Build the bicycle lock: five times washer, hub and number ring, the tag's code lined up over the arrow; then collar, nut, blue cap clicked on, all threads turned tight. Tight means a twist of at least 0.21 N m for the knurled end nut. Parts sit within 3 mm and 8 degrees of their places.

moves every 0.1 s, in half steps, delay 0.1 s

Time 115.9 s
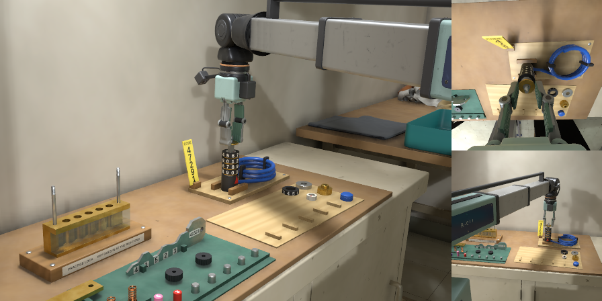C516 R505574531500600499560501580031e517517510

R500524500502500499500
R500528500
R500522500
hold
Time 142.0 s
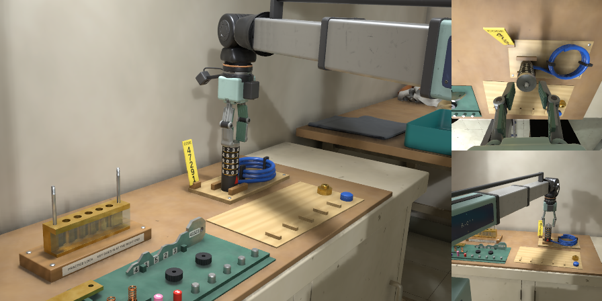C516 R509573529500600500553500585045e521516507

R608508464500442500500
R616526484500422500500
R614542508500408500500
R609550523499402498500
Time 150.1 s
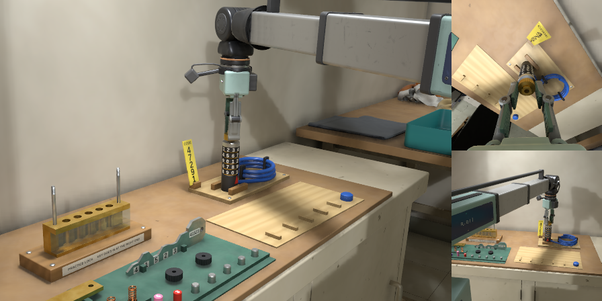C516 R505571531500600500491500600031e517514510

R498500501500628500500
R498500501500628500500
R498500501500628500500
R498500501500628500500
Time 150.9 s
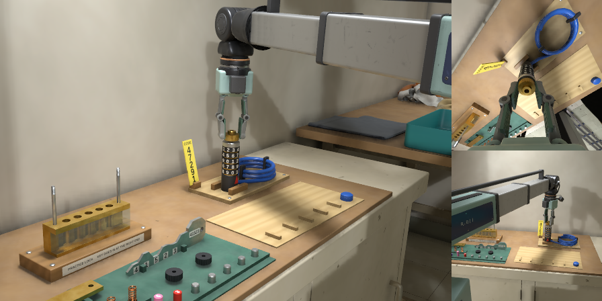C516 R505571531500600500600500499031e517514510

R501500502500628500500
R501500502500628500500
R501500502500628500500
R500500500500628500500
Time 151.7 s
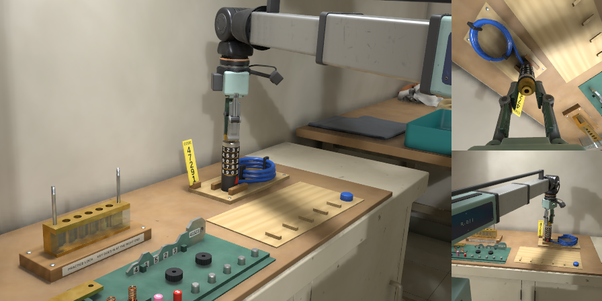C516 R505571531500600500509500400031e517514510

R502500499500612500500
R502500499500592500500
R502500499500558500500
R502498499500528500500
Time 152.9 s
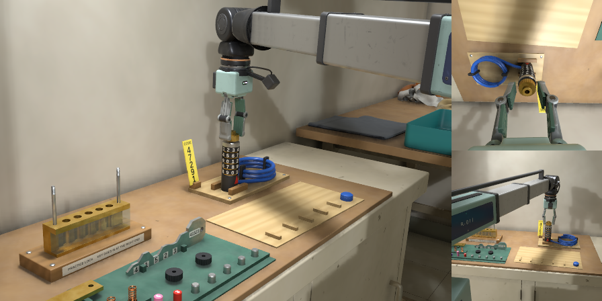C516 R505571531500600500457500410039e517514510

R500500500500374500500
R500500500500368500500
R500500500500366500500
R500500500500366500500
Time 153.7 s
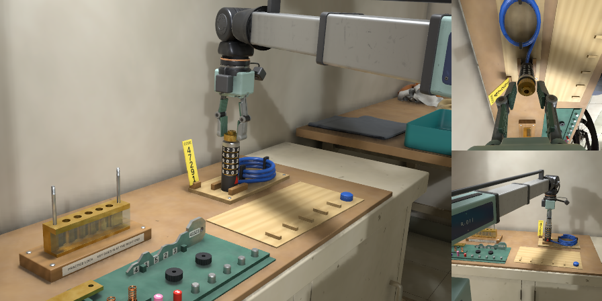C516 R505571531500600500592500461039e517514510

R500500500500366500500
R500500500500366500500
R500500500500366500500
R500500500500364500500
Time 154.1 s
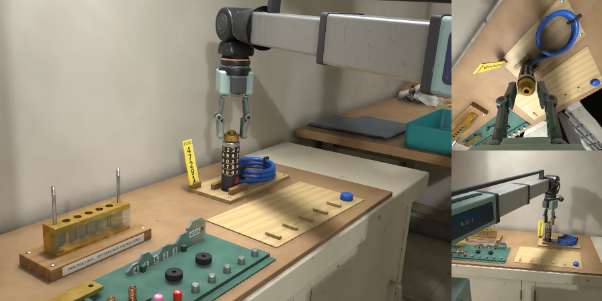C516 R505571531500600500595500531039e517514510

R500500500500364500500
R500500500500364500500
R500500500502366499500
R500500500502366499500
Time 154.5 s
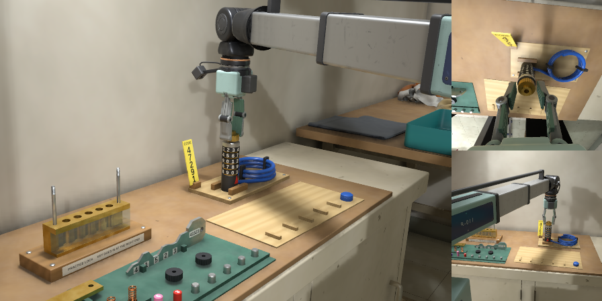C516 R505571531500600500541500591039e517514510

R500500500500366500500
R500500500500366500500
R500500500500364500500
R500500500500364500500
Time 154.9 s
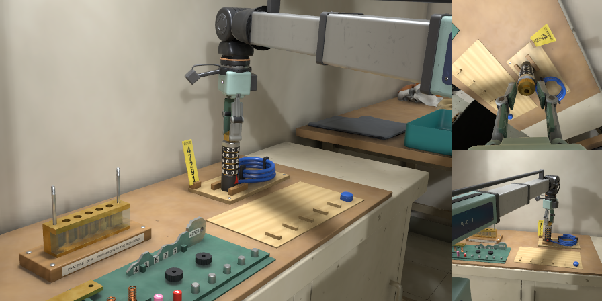C516 R505571531500600500452500588039e517514510

R500500500500364500500
R500500500500366500500
R500500500500368500500
R500500500500382500500
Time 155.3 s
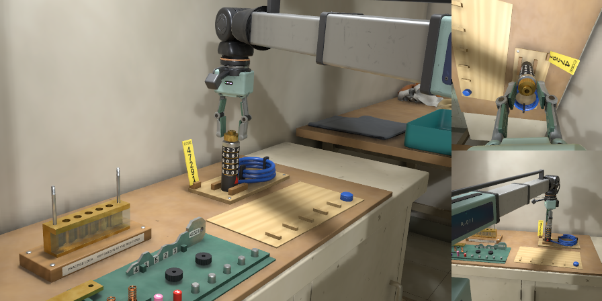C516 R505571531500600500403500524039e517514510

R500500500500404500500
R500500500500440500500
R500500500500470500500
hold
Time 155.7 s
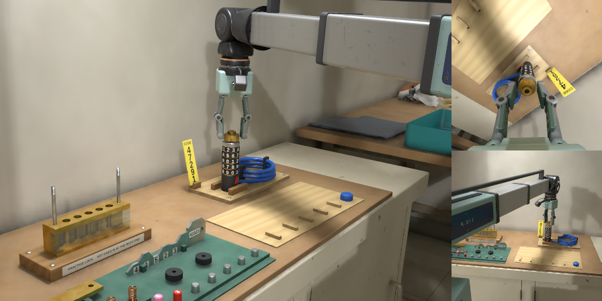C516 R505571531500600500402500481039e517514510

hold
hold
R500500500500510500485
R500502500500526500500
R500502500500556500500
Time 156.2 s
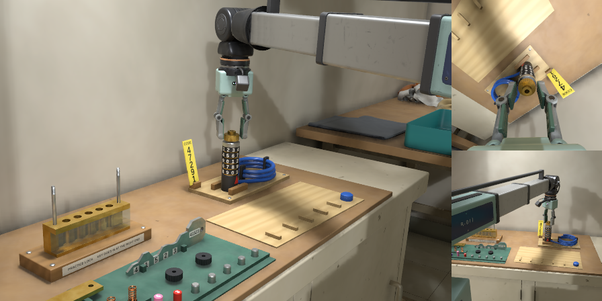C516 R505571531500600500402500482033e517514510

R500502500500586500500
R500502500500612500500
R500502500500626500492
R500502500500632500500
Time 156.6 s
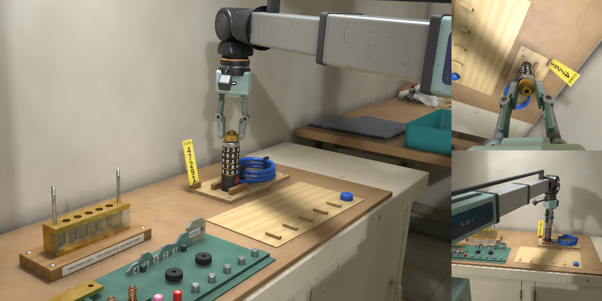C516 R505571531500600500403500525031e517514510

R500502500500634500500
R500502500500634500500
R500500500500636500500
R500500500500636500500
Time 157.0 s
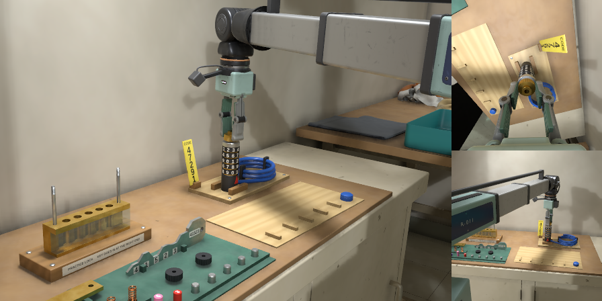C516 R505571531500600500461500592031e517514510

R500500500500636500500
R500500500500636500500
R500500500500636500500
R500500500500636500500
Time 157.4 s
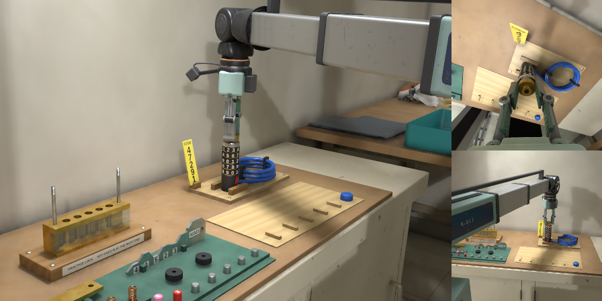C516 R505571531500600500542500591031e517514510

R500500500500634500500
R500500500500634500500
R500500500500634500500
R500500500500636500500
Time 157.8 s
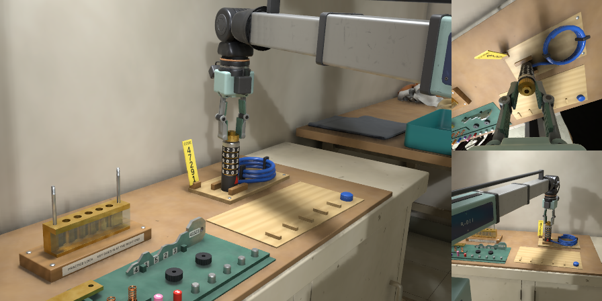C516 R505571531500600500595500531031e517515510

R500500500500636500500
R500500500500636500500
R500500500500636500500
R500500500500636500500
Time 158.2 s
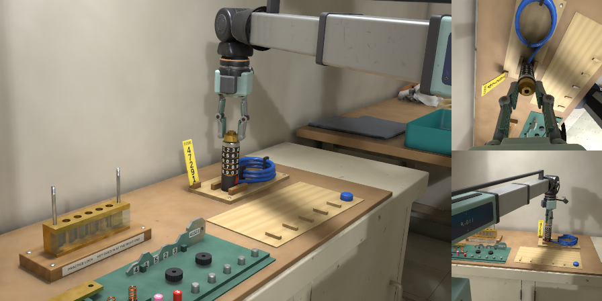C516 R505571531500600500587500451031e517515510

R500500500500636500500
R500500500500636500500
R500500500500634500500
R500500500500634500500
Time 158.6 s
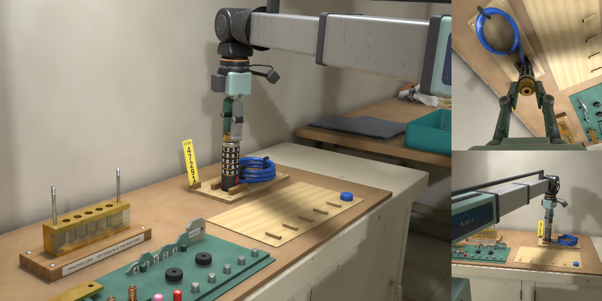C516 R505571531500600500522500403031e517515510

R500500500500632500500
R500500500500618500500
R500500500500598500500
R500500500500562500500
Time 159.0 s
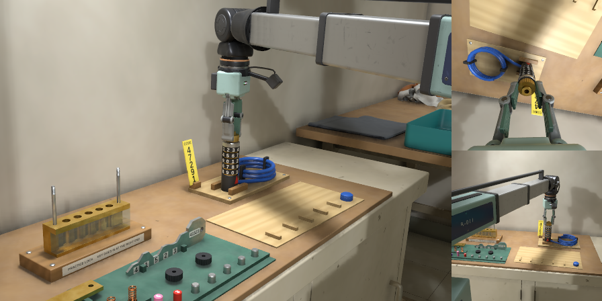C516 R505571531500600500455500411031e517515510

R500500500500530500500
hold
hold
hold
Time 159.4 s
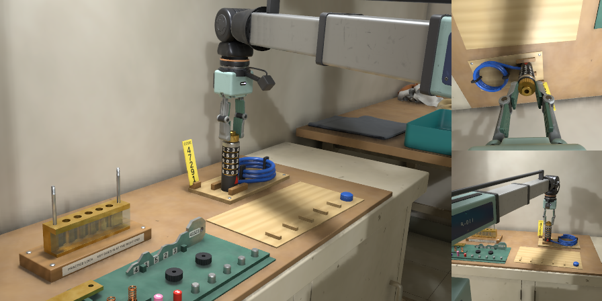C516 R505571531500600500433500426031e517515510

R500500500500490500510
R500500500500476500508
R500500500500446500500
R500500500500414500500
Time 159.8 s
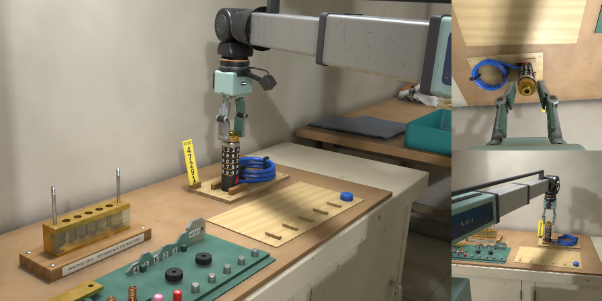C516 R505571531500600500443500417040e517515510

R500500500500388500500
R500500500500374500500
R500500500500368500500
R500500500500366500500
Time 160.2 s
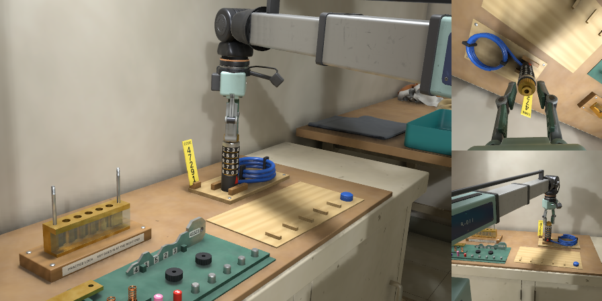C516 R505571531500600500512500401040e517515510

R500500500500364500500
R500500500500364500500
R500500500500364500500
R500500500500366500500
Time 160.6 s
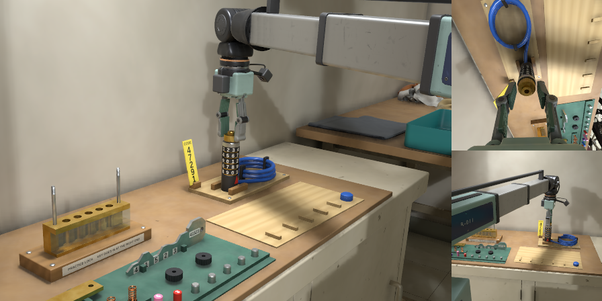C516 R505571531500600500575500434040e517515510

R500500500500366500500
R500500500500366500500
R500500500500364500500
R500500500500364500500
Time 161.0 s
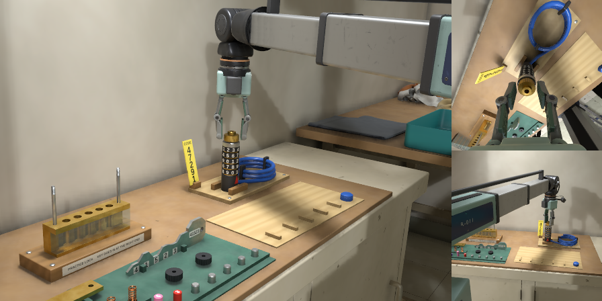C516 R505571531500600500599500510040e517515510

R500500500500364500500
R500500500500366500500
R500500500500366500500
R500500500500364500500
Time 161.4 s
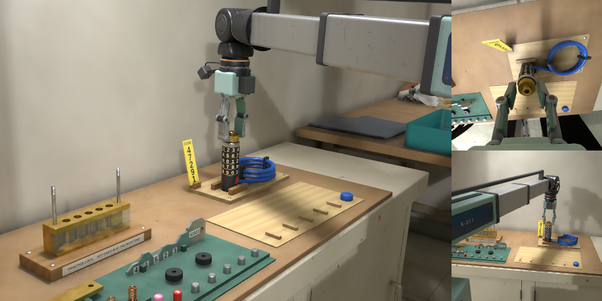C516 R505571531500600500560500580040e517515510

R500498500500364500500
R500498500500364500500
R500500500500366500500
R500500500500366500500
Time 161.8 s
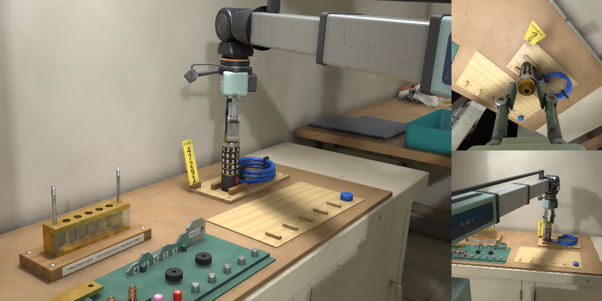C516 R505571531500600500481500598040e517514510

R500500500500364500500
R500500500502364499500
R500500500502364499500
R500500500500368500500
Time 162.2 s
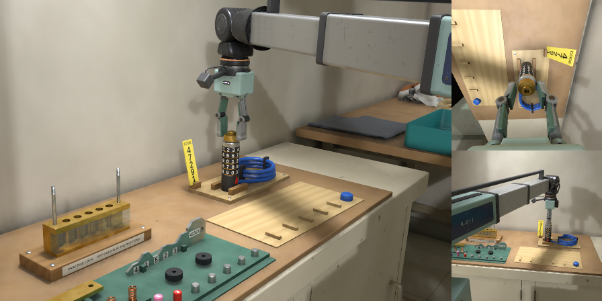C516 R505571531500600500410500543040e517515510

R500500500500382500500
R500500500500404500500
R500500500500438500500
hold
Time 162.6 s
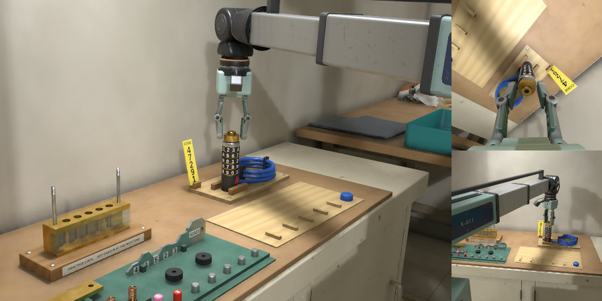C516 R505571531500600500401500483040e517515510

hold
hold
hold
R500502500500510500484
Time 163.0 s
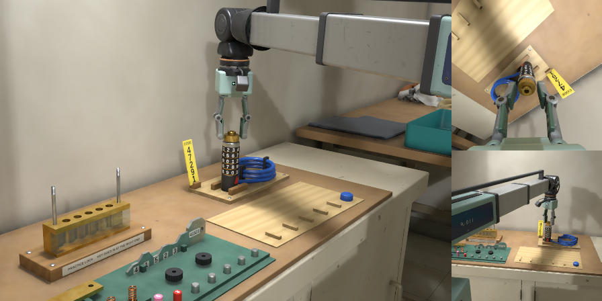C516 R505571531500600500402500479040e517515510

R500502500500524500500
R500502500500556500500
R500500500500586500500
R500500500500612500500
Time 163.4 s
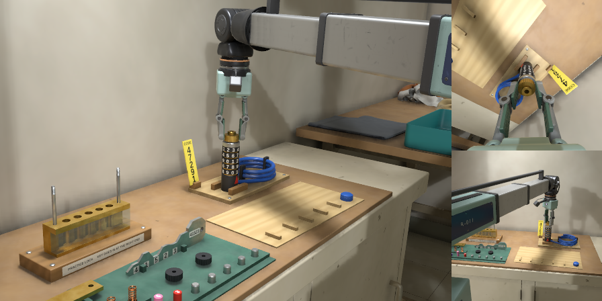C516 R505571531500600500400500508031e517515510

R500500500500626500500
R500500500500632500500
R500500500500634500500
R500500500500634500500
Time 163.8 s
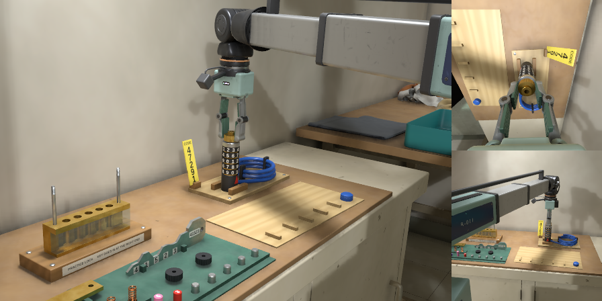C516 R505571531500600500435500576031e517515510

R500500500500636500500
R500500500500636500500
R500500500500636500500
R500500500500634500500
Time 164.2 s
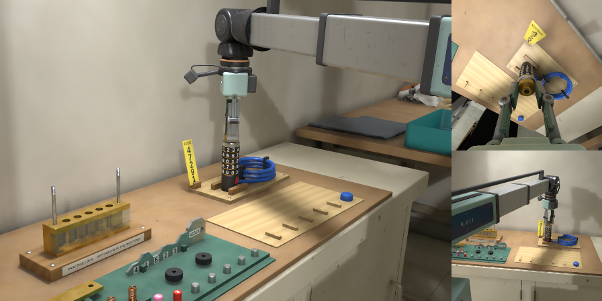C516 R505571531500600500512500599031e517515510

R500500500500634500500
R500500500500636500500
R500500500500636500500
R500500500500636500500
